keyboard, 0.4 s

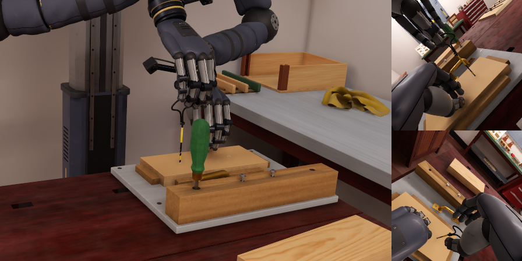R 9 249 1008, 0 100 0, 61 0 -79, 40, tips 15 19 125, 21 74 125, 4 74 125, -13 73 122, -28 76 109. L 31 353 1055, 6 92 -38, -15 38 91, 1, tips 15 -39 124, 21 -56 125, 4 -56 125, -13 -56 121, -28 -58 109. Base. Camera 391, 2 29 96, 100 -7 0

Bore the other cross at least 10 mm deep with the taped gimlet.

R> a8 r20 w6 q35 x9 thumb 0 7 0 index 1 -3 0 middle 1 -4 0 ring 0 -6 0 little 0 -5 0 L> z13
